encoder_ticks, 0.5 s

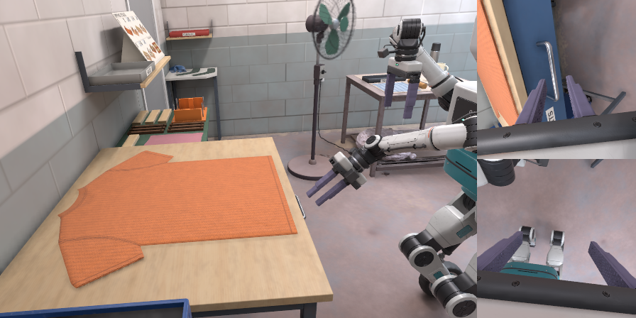R joints 141 25 -102 94 -43 98 -113, 362 -90 329, 0 0 -100, 0 -100 0, 128. L joints 106 12 -122 85 -125 54 4, 676 49 81, 74 0 -67, -67 0 -74, 39. Torso joints 214. Base. Camera 965 987 694, -4 -90 -43, -100 6 -5
3656,2334,884,3115,1554,3167,762,128,3251,2180,659,3010,624,2660,2092,39,214,0,0,2048

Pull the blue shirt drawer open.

3656,2335,884,3115,1554,3167,762,128,3240,2174,658,2986,624,2648,2081,38,214,0,0,2048
